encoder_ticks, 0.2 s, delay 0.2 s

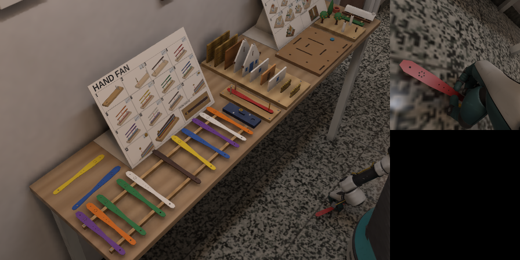R joints 18 15 46 146 32 -77, 240 -362 27, -9 7 -99, 32 -94 -9, 2, tips 17 34 106, 18 57 108, 6 43 70, -10 41 62, -21 40 56. Torso joints 9. Base. Camera 1008 847 1866, -4 -70 -72, -100 5 0
2249,2215,2572,3709,2414,1171,2,17,34,106,18,57,108,6,43,70,-10,41,62,-21,40,56,9,0,0,2048

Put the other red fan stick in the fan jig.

2170,2241,2742,3772,2512,1166,0,17,35,106,18,56,107,6,43,70,-10,41,62,-21,40,56,9,0,0,2048
